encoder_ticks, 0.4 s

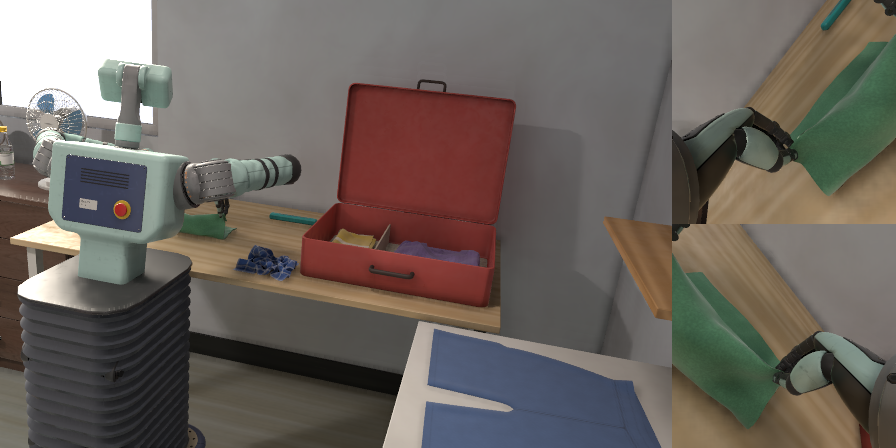R joints 91 44 -83 103 72 -84 108, 559 -49 79, 0 0 -100, 100 8 0, 0, tips 12 37 102, 15 49 104, 3 47 103. L joints 81 63 -76 111 70 -76 93, 558 168 80, 0 0 -100, -100 9 0, 0, tips 14 -34 103, 18 -46 105, 3 -45 104. Torso joints 187. Base. Camera -1351 -901 748, 93 21 -31, 25 -97 8
3088,2554,1105,3225,2868,1096,3282,0,12,37,102,15,49,104,3,47,103,2970,2770,1189,3316,2842,1185,3112,0,14,-34,103,18,-46,105,3,-45,104,187,0,0,2048

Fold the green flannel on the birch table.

3060,2521,1105,3141,2829,1150,3226,0,16,59,90,16,33,97,4,42,101,2948,2726,1186,3232,2808,1234,3064,0,16,-58,91,16,-28,96,4,-39,101,187,0,0,2048
